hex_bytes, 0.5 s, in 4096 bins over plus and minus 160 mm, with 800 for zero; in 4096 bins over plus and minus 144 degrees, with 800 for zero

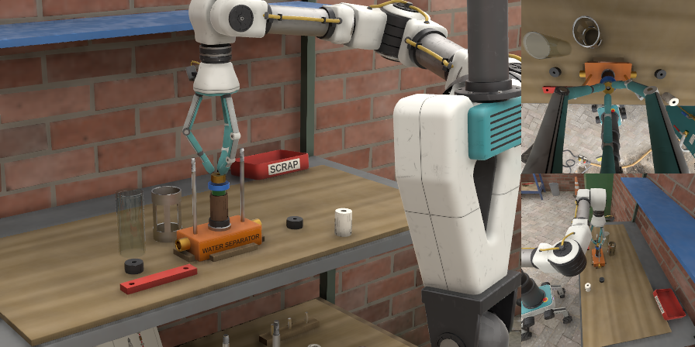R -83 460 1590, 0 100 0, 99 0 15, 17, tips 0 -14 200, 16 6 201, -12 6 199. Base. Camera 637, 0 29 96, 100 1 0

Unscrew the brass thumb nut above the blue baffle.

7FF80B8018007FDAF3EAC8008008007CC80C7EB800800800800800800
